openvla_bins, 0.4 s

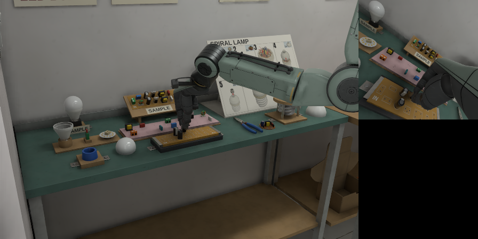R 15 9 1096, -3 91 42, -36 -40 84, 0, tips 19 45 149, 22 66 150, 8 54 76, -14 51 68. Base. Camera 472, 1 -93 -37

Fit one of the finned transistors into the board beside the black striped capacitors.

128 132 129 128 128 128 0 128 128 128 128 128 128 128 128 128 128 128 128 128 128 128
